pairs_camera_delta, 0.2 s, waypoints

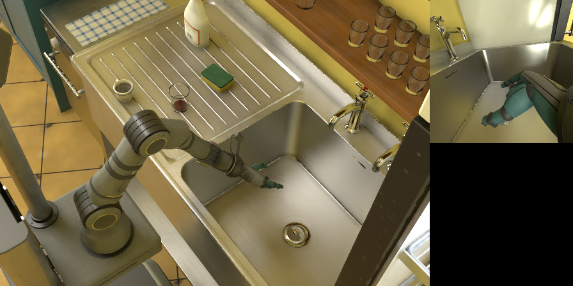R 169 99 1653, 69 2 73, 51 70 -50, 48, tips 13 -2 104, 13 81 106, 6 37 62. Camera 2275, 1 -59 -81

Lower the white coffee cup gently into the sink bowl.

position x=-27 y=-67 z=-13 rotation rx=+0.1 ry=-2.5 rz=-4.4 grip=-1 thumb thumb_x=+0 thumb_y=+0 thumb_z=+0 index index_x=+0 index_y=+0 index_z=+0 middle middle_x=+0 middle_y=+0 middle_z=+0
